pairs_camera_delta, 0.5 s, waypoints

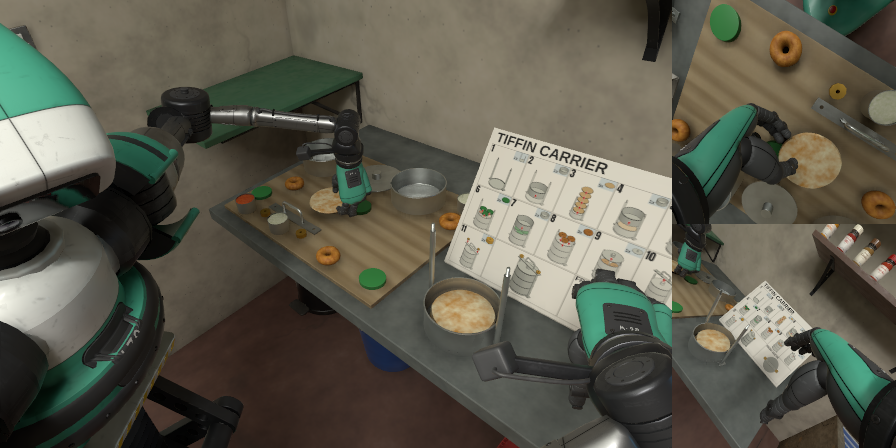R 265 128 498, 23 50 83, 30 -85 43, 96, tips 15 -12 123, 21 106 124, 4 106 125, -13 107 122, -28 104 102. L 8 -62 1132, -20 18 96, -34 -93 11, 31, tips 15 -24 124, 23 -70 125, 7 -70 125, -10 -40 66, -21 -39 59. Base. Camera 706, -10 -79 -60

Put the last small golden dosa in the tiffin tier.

R: position x=+0 y=+0 z=+0 thumb thumb_x=+0 thumb_y=+0 thumb_z=+0 index index_x=+0 index_y=+0 index_z=+0 ring ring_x=+0 ring_y=+0 ring_z=+0 | L: position x=-1 y=+19 z=+26 rotation rx=+0.0 ry=+0.0 rz=+0.0 grip=+1 thumb thumb_x=+0 thumb_y=+0 thumb_z=+0 index index_x=+0 index_y=+0 index_z=+0 middle middle_x=+0 middle_y=+0 middle_z=-1 ring ring_x=+0 ring_y=+0 ring_z=+0 little little_x=-1 little_y=+0 little_z=+0 | base forward=+0 left=+0 turn_left=+0.0
